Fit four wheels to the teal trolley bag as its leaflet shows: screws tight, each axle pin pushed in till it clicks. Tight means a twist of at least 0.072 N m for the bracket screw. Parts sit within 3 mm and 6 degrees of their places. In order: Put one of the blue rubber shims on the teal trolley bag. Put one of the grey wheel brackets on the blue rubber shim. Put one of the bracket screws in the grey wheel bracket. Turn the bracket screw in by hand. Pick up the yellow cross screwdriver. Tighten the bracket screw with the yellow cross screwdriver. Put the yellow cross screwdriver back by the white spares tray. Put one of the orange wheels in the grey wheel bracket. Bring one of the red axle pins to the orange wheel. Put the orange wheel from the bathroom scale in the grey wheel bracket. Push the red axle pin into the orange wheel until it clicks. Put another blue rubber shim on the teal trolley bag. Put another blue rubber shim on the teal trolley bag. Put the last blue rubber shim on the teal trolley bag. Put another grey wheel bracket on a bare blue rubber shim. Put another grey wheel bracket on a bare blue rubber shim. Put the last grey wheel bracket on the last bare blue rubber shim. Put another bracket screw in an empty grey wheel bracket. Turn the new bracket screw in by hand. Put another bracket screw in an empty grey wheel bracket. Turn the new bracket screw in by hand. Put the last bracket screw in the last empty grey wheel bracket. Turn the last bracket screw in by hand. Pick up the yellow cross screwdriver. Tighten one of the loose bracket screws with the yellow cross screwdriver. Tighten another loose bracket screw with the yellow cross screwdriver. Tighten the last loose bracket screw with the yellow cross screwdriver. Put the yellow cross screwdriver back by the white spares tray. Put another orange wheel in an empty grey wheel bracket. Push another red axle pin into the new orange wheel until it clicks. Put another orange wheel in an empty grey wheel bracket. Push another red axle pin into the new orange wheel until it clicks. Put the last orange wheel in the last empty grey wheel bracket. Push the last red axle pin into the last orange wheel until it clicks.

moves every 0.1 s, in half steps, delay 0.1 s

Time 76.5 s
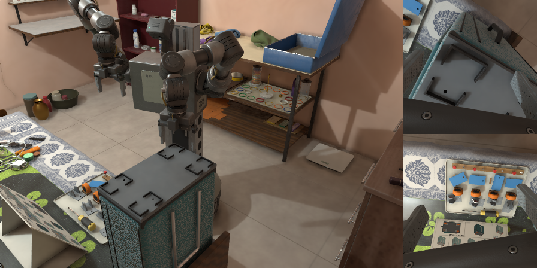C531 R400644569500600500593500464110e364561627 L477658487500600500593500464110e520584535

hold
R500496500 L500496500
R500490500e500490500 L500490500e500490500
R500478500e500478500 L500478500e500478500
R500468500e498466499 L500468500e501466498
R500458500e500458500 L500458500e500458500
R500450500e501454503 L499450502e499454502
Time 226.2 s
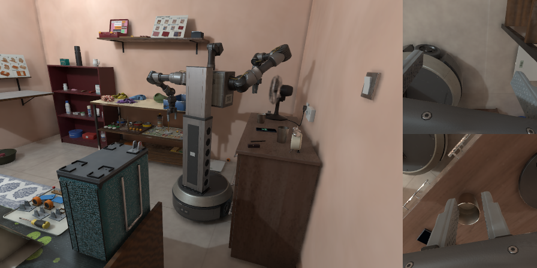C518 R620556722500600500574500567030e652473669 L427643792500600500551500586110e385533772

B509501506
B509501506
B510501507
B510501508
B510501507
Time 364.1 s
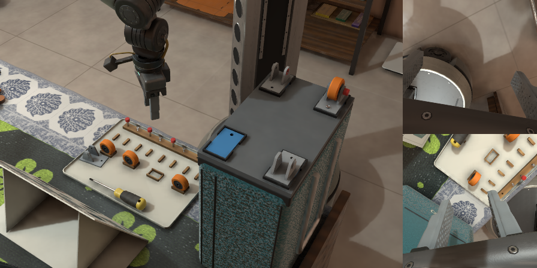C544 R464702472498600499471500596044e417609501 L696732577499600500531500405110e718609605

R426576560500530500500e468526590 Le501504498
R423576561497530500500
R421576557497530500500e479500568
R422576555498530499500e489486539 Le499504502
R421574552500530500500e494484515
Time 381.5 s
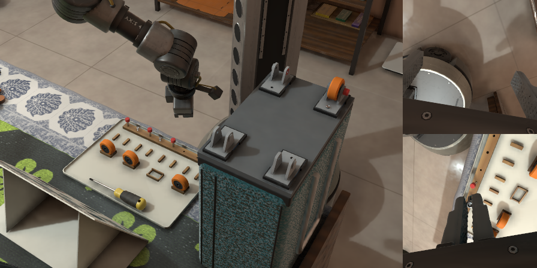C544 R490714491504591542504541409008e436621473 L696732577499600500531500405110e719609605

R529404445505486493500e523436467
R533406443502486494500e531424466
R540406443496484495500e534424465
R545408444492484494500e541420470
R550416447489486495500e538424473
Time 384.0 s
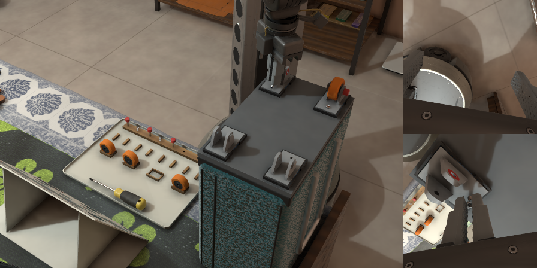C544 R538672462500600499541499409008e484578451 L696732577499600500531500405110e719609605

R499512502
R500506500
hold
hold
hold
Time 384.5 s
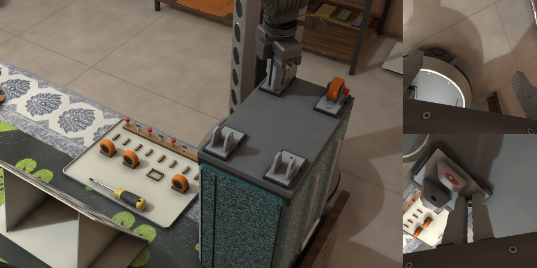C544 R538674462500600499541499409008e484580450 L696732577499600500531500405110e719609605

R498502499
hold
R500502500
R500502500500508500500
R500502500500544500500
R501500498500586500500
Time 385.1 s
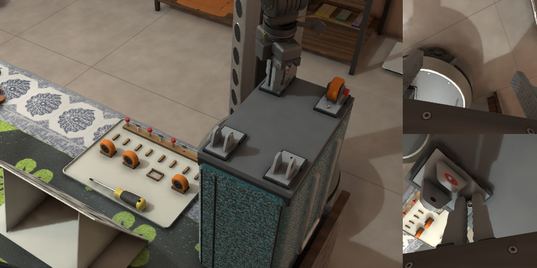C544 R538675462500600499531499405008e484580450 L696732577499600500531500405110e719609605

R501500498500612500500e501500498
R500500500498616499500
R500500500498616499500e497494500
R500500500498616499500
R500500500498616499500
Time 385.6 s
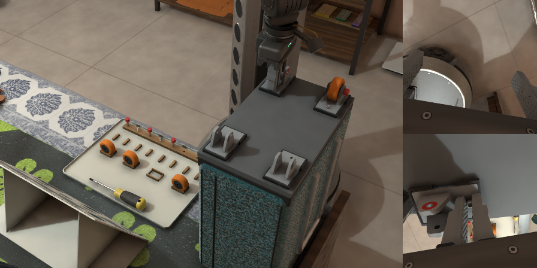C544 R538675462499600499429499429008e485580450 L696732577499600500531500405110e719609605

R500498500498616499500e500498500
R499498502500616497500
R500498503500616497500
R502498501501616498500e502498501
R500498503501618498500
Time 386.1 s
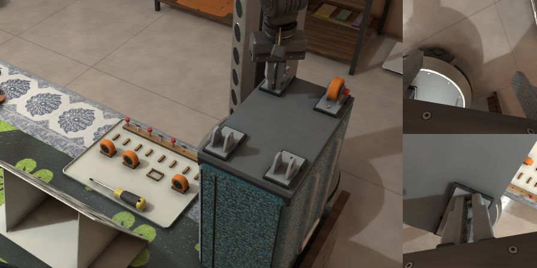C544 R538675462500600499402500522008e484580450 L696732577499600500531500405110e719609605

R502498501500616500500
R502498501500618500500e500498500
R503498502500618500500
R503498502500616497500
R503498502500616497500e499498502
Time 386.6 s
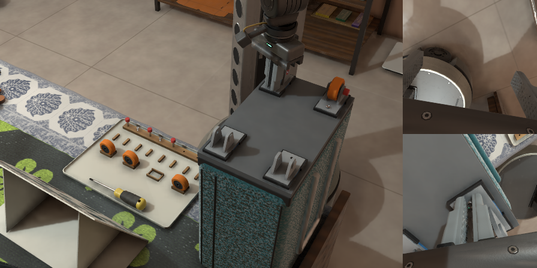C544 R538675462499600499468501595008e484581450 L696732577499600500531500405110e719609605

R503498502500618497500
R503498502498616499500
R504498501500618497500e502498501
R504498501500616497500
R503498500500610497500
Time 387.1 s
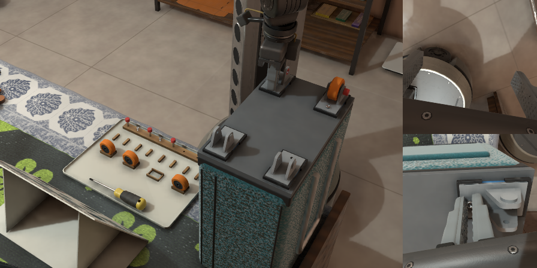C544 R538675462499600499564501577008e484580450 L696732577499600500531500405110e719609604

R503498500501570498500
R503498500501530498500
hold
R503498500498500499500
hold
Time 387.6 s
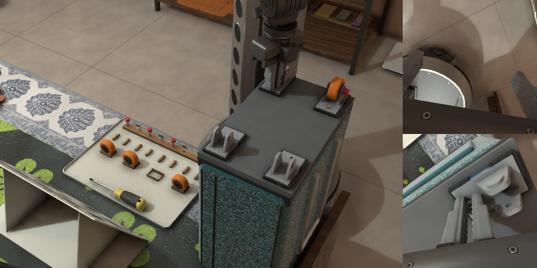C544 R538675462499600499579501561008e484581450 L696732577499600500531500405110e719609604

hold
R503498500500452500510
R503498500500406500505e502496501
R503498500500380500500
R500500500500378500500
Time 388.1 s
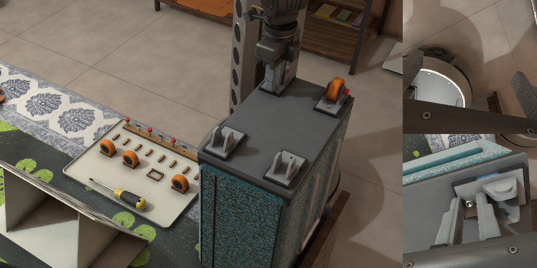C544 R538674462500600499540501592017e484580450 L696732577499600500531500405110e719609604

R498500499502380501500e497498500
R498500499502380501500
R500500500499380502500
R499500502499380502500e503498500
R500500500500382500500
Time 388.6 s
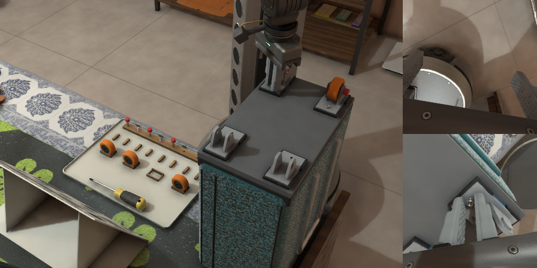C544 R538675462499600499432500574013e484580450 L696732577499600500531500405110e719609605

R500500500502382501500
R498500499502380501500e502498501
R500500500499380502500
R500498500500380500500
R499500502500380500500
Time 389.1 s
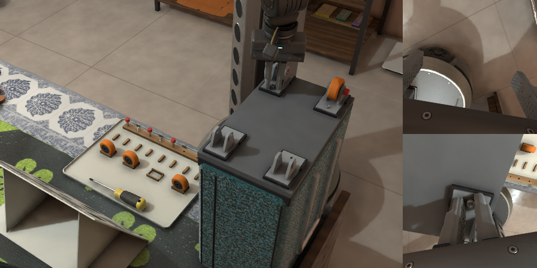C544 R538675462499600499401499489013e484580450 L696732577499600500531500405110e719609604

R498500499500382500500e499498502
R500500500500380500500
R500498500500380500500
R499500502500380503500
R500500500500382503500e501498498
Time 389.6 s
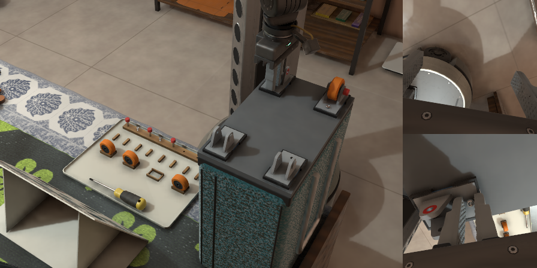C544 R538674462500600499459499409013e484581450 L696732577499600500531500405110e719609604

R500500500500380500500
R500500500500380500500e499496502
R499500502502382501500
R500500500502380501500
R500500500502382501500e497500500
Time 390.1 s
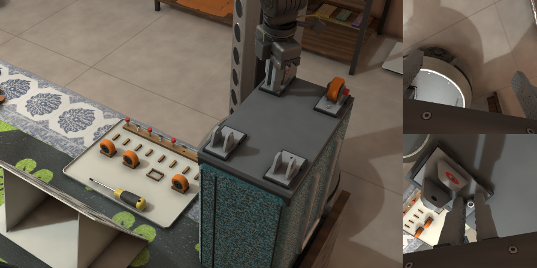C544 R538674462500600499558500419013e484581450 L696732577499600500531500405110e719609604

R498500499500382500500
R498500499500380500500
R500500500500380500500e500498500
R500500500499388502500
R500500500499428502500
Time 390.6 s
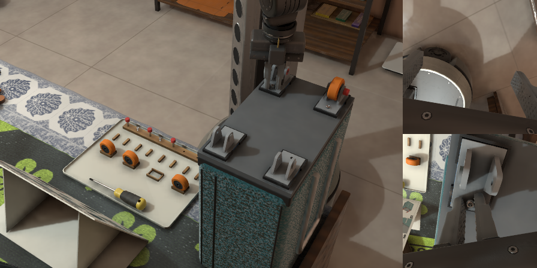C544 R538675462500600499599500515013e484580450 L696732577499600500531500405110e719609604

R500500500502470501500
hold
R500500500500500500500
R499500502
hold
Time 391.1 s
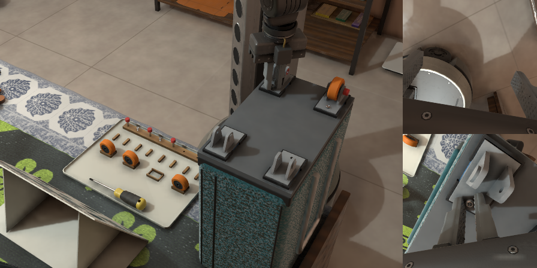C544 R538675462500600499598500521013e484580450 L696732577499600500531500405110e719609604

hold
R500500500500546500487
R498500499500592500500
R500500500498618499500e500498500
R498500499498622499500
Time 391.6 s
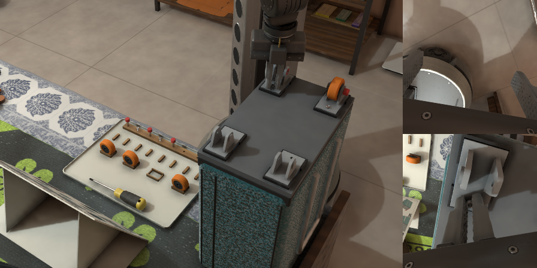C544 R538675462500600499592500460008e484581450 L696732577499600500531500405110e719609604

R498500499498618499500
R498500499500618497500e500496503
R498500499500620497500
R497500500500620500500
R497500500500620500500
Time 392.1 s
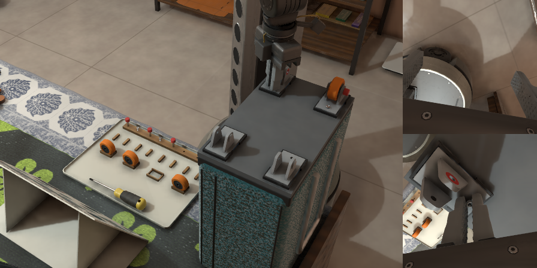C544 R538675462500600499513499401008e484580450 L696732577499600500531500405110e719609605

R497500500500618500500e504498501
R497500500500620500500
R497500500500620500500
R497500500500620500500e502498501
R499500502500618500500
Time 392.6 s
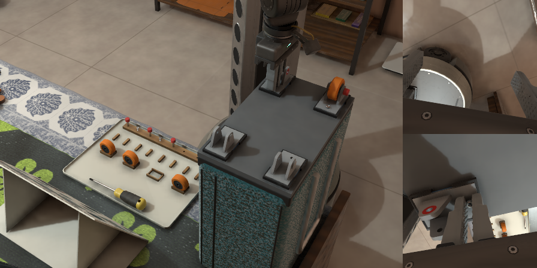C544 R538675462500600499420499439008e484580450 L696732577499600500531500405110e719609605

R498500503500620500500
R498498503500618500500e500498500
R498498503500620500500
R499498502500618500500
R499498502500620500500e504496501
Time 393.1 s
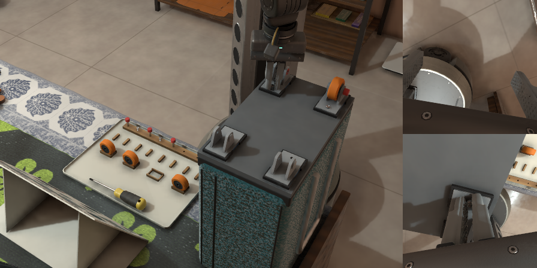C544 R538675462499600499407500537008e484581450 L696732577499600500531500405110e719609605

R500498503498622499500
R500498503498622499500
R500498503501620498500e497498500
R500498503501618498500
R500498503500618497500
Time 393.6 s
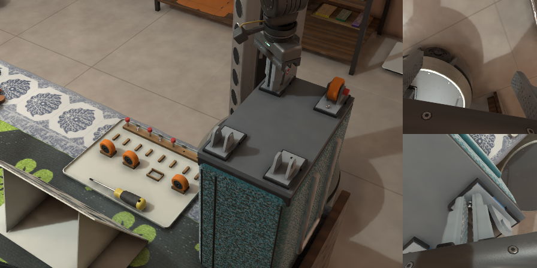C544 R538675462499600499486501599008e484580450 L696732577499600500531500405110e719609604

R502498501498618499500
R502498501501620498500e500496503
R502498501501620498500
R500498500500612497500
R500498500498574499500
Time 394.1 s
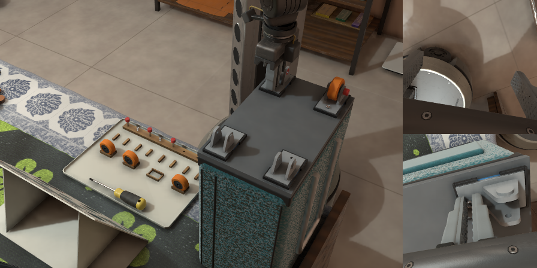C544 R538675462500600499576501565008e484580450 L696732577499600500531500405110e719609605

R500498500500530500500
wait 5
R500496500
hold
hold
R500496500500454500510
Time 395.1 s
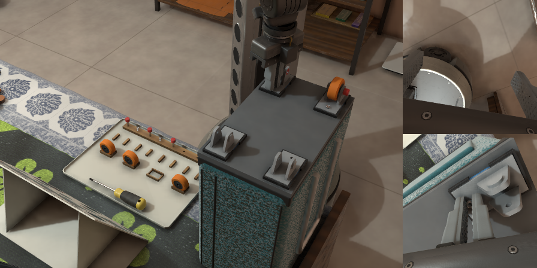C544 R538675462500600500578501562008e484580450 L696732577499600500531500405110e719609605

R500496500500408500505e500494503
R500496500500384500500
R499500502500380500500
R499502502500380500500e500500500
R498502499499378502500
